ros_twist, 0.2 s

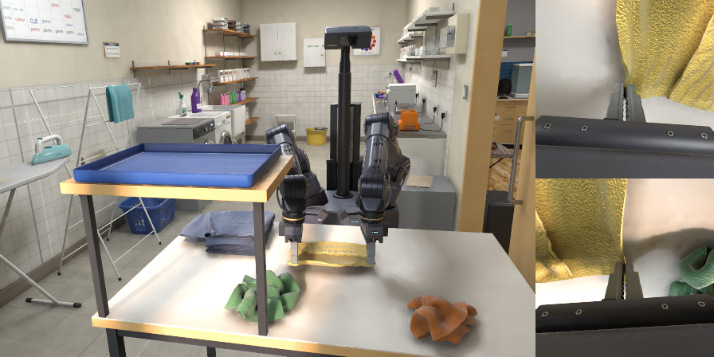R 655 -104 841, 3 0 -100, 99 10 3, 3. L 624 117 842, 3 0 -100, -99 -16 -3, 3. Base. Camera 1808 97 1415, -94 -22 -27, -22 97 -3

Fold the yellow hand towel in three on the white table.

right_twist: {linear: {x: -0.021, y: -0.018, z: 0.065}, angular: {x: 0.03, y: -0.46, z: -0.04}}
right_gripper: {position: 0.004}
left_twist: {linear: {x: 0.008, y: -0.007, z: 0.061}, angular: {x: 0.05, y: -0.44, z: -0.20}}
left_gripper: {position: 0.005}
cmd_vel: {linear: {x: 0.000, y: 0.000}, angular: {z: 0.00}}
